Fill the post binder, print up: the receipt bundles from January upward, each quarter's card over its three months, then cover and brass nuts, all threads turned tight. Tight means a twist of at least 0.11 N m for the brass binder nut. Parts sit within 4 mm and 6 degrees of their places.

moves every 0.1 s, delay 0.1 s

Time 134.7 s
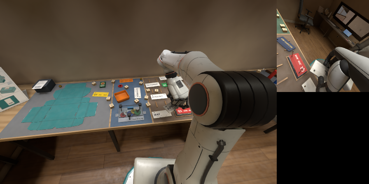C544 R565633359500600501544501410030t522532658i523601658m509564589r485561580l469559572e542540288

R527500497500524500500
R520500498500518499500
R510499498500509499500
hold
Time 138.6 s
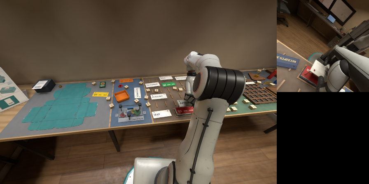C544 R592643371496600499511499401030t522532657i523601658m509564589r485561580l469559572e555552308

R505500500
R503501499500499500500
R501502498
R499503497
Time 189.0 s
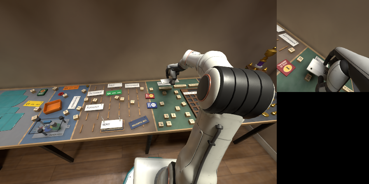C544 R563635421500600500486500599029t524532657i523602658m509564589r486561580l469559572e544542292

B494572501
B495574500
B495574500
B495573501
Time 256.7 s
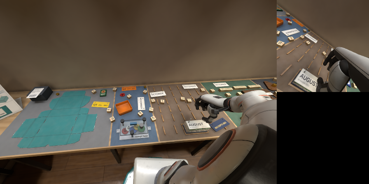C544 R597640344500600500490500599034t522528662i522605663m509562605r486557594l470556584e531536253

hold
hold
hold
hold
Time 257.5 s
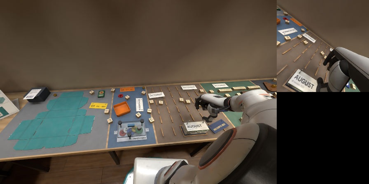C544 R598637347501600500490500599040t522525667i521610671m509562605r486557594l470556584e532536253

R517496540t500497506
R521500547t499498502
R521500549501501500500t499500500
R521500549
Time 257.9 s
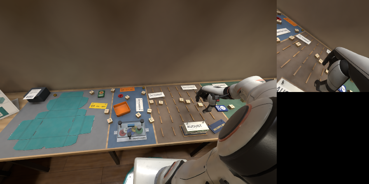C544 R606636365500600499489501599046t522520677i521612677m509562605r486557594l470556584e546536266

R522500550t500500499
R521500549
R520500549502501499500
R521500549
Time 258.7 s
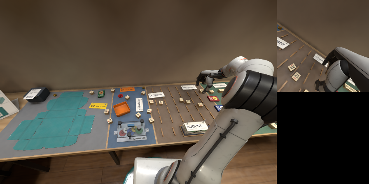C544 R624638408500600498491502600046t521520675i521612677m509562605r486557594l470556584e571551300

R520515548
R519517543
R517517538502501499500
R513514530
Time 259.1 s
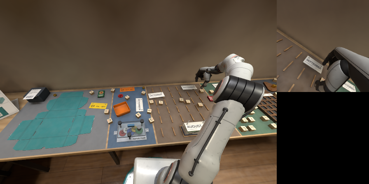C544 R633645428500600498491502600046t521520675i521612677m509562605r486557594l470556584e581569316

R508510520
R505504510
hold
hold
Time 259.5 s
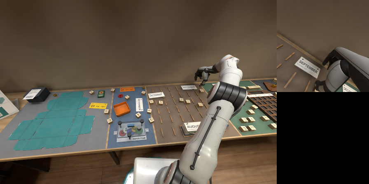C544 R636650436500600499492501600046t521520675i521612677m509562605r486557594l470556584e583576320

R499499499
hold
hold
hold
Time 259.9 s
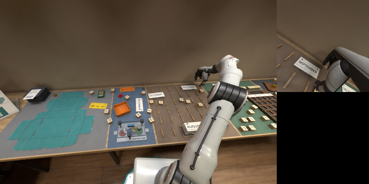C544 R636649436500600500492500600046t521520675i521612677m509562605r486557594l470556584e583575320

hold
hold
R499498499
hold
R499498498
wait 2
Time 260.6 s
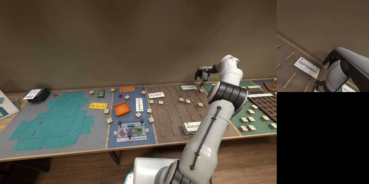C544 R636649436500600500492500600046t521520675i521612677m509562605r486557594l470556584e583575319

R489503501499500500500
R477508504497500500500
R470515505496500500500
R470520504496500500500
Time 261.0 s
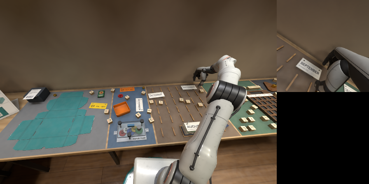C544 R630652437500600497492503600046t521520675i521612677m509562605r486557594l470556584e579574321

R479521503497500499500
R489519501
R497512499
hold
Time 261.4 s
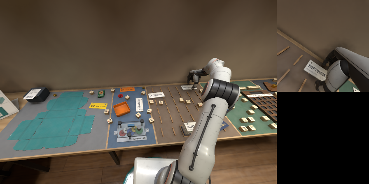C544 R622661438501600493492507599046t522520675i521612677m509562605r486557594l470556584e577574322

hold
hold
hold
R500502500
R500506500500500501500
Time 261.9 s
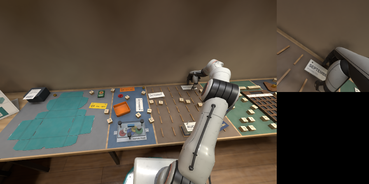C544 R622662438501600493492507599046t522520675i521612677m509562605r486557594l470556584e577574322

R500506500
R500503499500500500500
R499500495
R499499490
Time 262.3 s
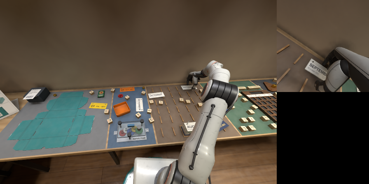C544 R622664437500600493492507599046t522520675i521612677m509562605r486557594l470556584e578574322

R501498488
R501498489
R500498495
R498497500t500501499i500497495
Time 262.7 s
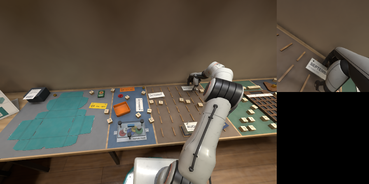C544 R623664434500600493492507599046t522520675i521612677m509562605r486557594l470556584e577571320

R490499502502500500500t500505493i500495491
R482501502504500500500t500505492i501496491
R479504502504500500500t500502495i501497492
R482506502504500500500t500503492
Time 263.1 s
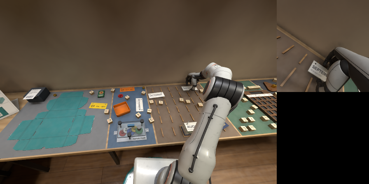C544 R616665435500600498492502600037t522525668i522606666m509562605r486557594l470556584e574568319

R490504501t500505497i500496500m500500499r500500499
Rt500502495i500500499m499500500r500500501
R500498499r500500501
Rm500500501
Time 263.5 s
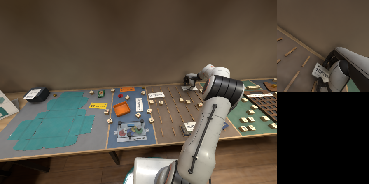C544 R614666436500600500492500600033t522529663i522604664m508562605r486557594l470556584e573567318

hold
hold
R500502499500501500500
R499505499r500500499
R499505499
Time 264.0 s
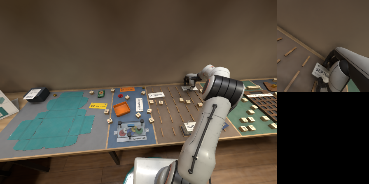C544 R614667436500600500493500600034t522528662i522605663m509562606r486557594l470556584e573567318

R499503499501500500500t500502497i500498497
R500503499t500503499i500497499m500500499
R500503499t501502497i501498497
Rt501504494i501496495
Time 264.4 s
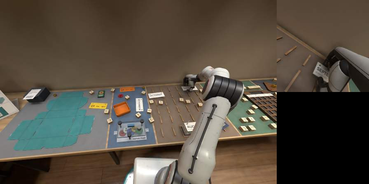C544 R614669436500600500493500600031t522530660i522603661m509562605r486557594l470556584e574567319

R499501499t500501499i500501500
Rt500501502i500499501m500500499r500500499l500500499
Rt500501504i500498502m500500496r500500496l500500497
Rt500503500i500496498m500500495l500500496
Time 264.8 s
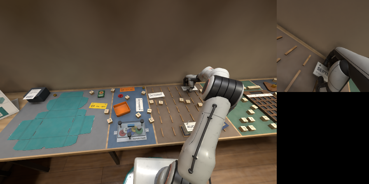C544 R614669436500600500493500600030t522531660i523602660m509562603r486557592l470556583e574567319

R500501499m500500495r500500496
R500501499m500500496r500501497l501501497
R500499499t500503498r500501497
R500498499i500497499
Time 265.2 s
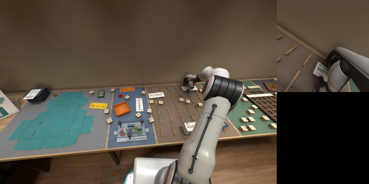C544 R614669436500600500493500600029t522532659i523601659m509562598r486558588l470557579e574567319

Rm500500499r500501498l500500499
R499498499
R499497499t501504499i501496498m500500498r500501498l500500499
Rt501505499i501495498m500500498r499501498l500501498
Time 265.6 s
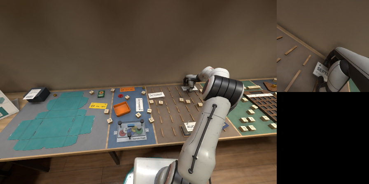C544 R614669436500600500493500600029t522532658i523601659m509562597r486558586l469557578e573567318

R500496500t501506498m500501497r499501497
R500495500i501494498m500501497r500501497l501501497
R500493499t500507498m500501497r500501497
R499491499t500508497i501493497m500500497r500501497l500501498
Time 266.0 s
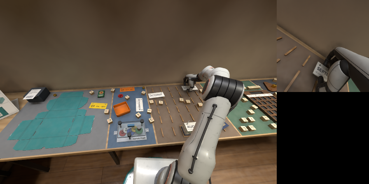C544 R614667436500600500493500600029t523531658i523601658m509563593r486559582l470558575e573567318

R499484499
R499476499m500501498r500502498l500501498
R500465499
R500457499
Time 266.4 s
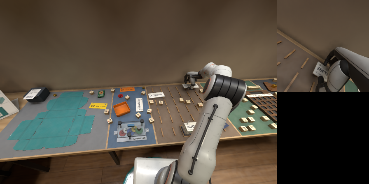C544 R614658436500600500493500600030t523532657i523601658m509564590r486561580l469559573e572564316

R500450498
R499452494
R496461480
R493474465
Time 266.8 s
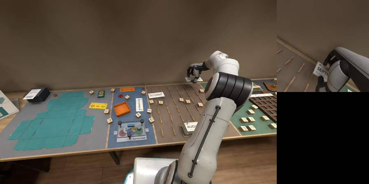C544 R613638432500600501493499600030t523532657i523601658m509564590r486561580l469559572e569557310

R491486454
R490494451
R490498449
R489498449
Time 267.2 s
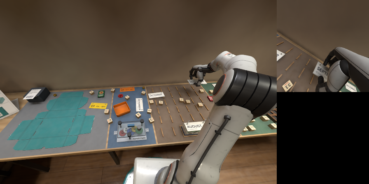C544 R610634412500600502494498600030t523532657i523601658m509564590r486561580l469559572e562545293

R489498448498499501500
R490498449
R491499452
R491499458
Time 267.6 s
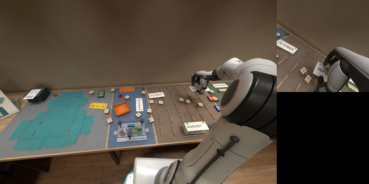C544 R606633390500600502493498600030t523532657i523601658m509564590r486561580l469559572e553538278

R493499467
R495499476
R497500488498499500500
hold
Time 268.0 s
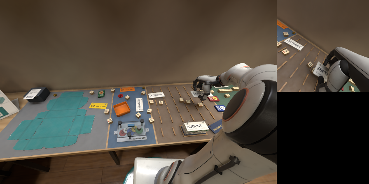C544 R604632380500600501493499600030t523532657i523601658m509564590r486561580l469559572e548536270

hold
R500500500
hold
hold
R500500499
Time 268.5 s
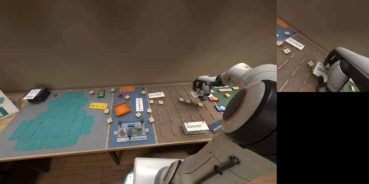C544 R604633380500600500492500600030t523532657i523601658m509564590r486561580l469559572e549537271

hold
hold
R500500500
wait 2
B496500500
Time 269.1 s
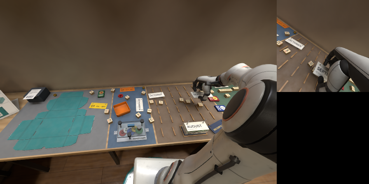C544 R604633380500600500492500600030t523532657i523601658m509564590r486561580l469559572e549537271

B485499500
B469497500
R500498496501500500500 B455495500
B448494499
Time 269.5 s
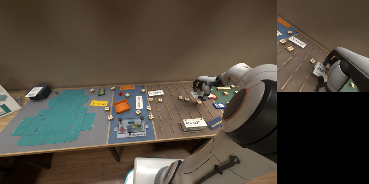C544 R604633379500600500492500600030t523532657i523601658m509564590r486561580l469559572e549536270

B446494499
B450494500
B460495500
B473497500
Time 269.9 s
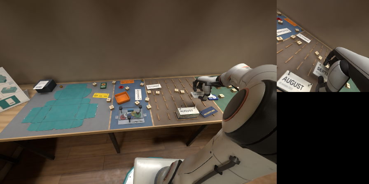C544 R604633380500600500492500600030t523532657i523601658m509564590r486561580l469559572e549537271

B488499500
hold
hold
hold
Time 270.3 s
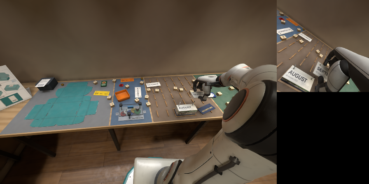C544 R604633380500600500492500600030t523532657i523601658m509564590r486561580l469559572e549537271

hold
R493504495
R485511491
R478516487500499499500
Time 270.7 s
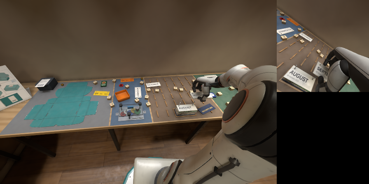C544 R600635378500600500492500600030t523532657i523601658m509564590r486561580l469559572e547536269

R475517485
R476514485
R480509488
R483506490
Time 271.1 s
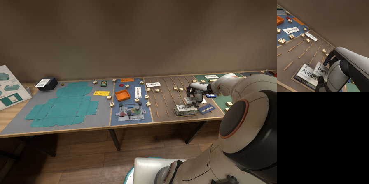C544 R591642372501600500491500600030t523532657i523601658m509564590r486561580l469559572e542535263

R485504492
R492501495
hold
hold
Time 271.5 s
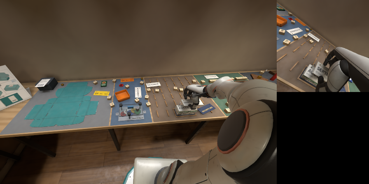C544 R587643370501600500491500600030t523532657i523601658m509564590r486561580l469559572e540535260

hold
R500500500499500500500
hold
hold
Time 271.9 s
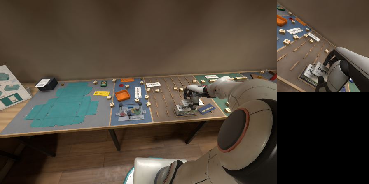C544 R587643370501600499491501600030t523532657i523601658m509564590r486561580l469559572e540535260

hold
hold
hold
R500499500
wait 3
R498499499
R496499499
R494500498501500500500
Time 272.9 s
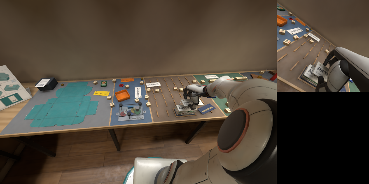C544 R586643370501600499491501600030t523532657i523601658m509564590r486561580l469559572e540535260

R494500498
R495500498
R495499498
R494500498
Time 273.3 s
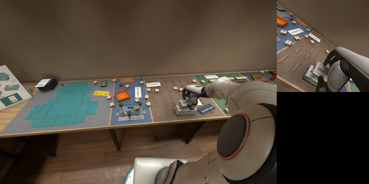C544 R584643369501600500491500600030t523532657i523601658m509564590r486561580l469559572e539535258

R494500498
R495500498
R497501499501500500500
R499502501
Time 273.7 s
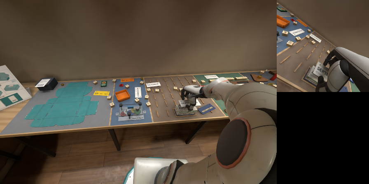C544 R581643369501600501491499600030t523532657i523601658m509564590r486561580l469559572e538535257

R500503502
R501504502
R501504501
R500504500
